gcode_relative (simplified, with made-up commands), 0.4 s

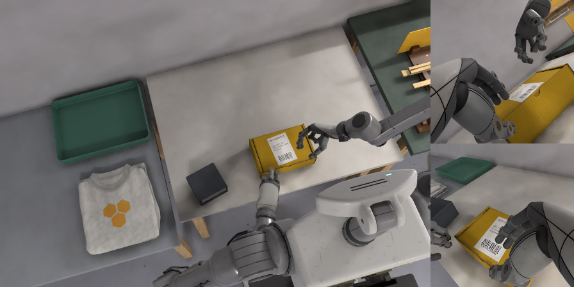R 412 -67 148, -35 55 -76, 91 39 -14, 36, tips 14 25 134, 26 77 135, 7 77 136, -11 43 71. L 349 75 104, 60 -25 -76, -70 29 -65, 37, tips 14 -25 134, 26 -77 135, 7 -78 136, -11 -44 71. Base. Camera -37 299 1561, 37 -4 -93, -26 -96 -6

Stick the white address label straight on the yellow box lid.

T1 G91 G1 X11.8 Y-70.3 Z39.4 A0.0 B0.0 C0.0 S39.0
T2 G91 G1 X-1.4 Y50.8 Z55.9 A0.0 B0.0 C0.0 S39.8
